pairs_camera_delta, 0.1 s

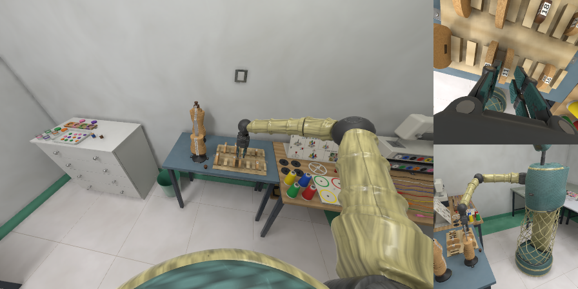R 172 65 1026, 0 76 65, 99 11 -13, 29. Base. Head -10 40. Camera 825, 0 -77 -64

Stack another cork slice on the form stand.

position x=+1 y=+5 z=+4 rotation rx=+0.1 ry=+0.1 rz=+0.0
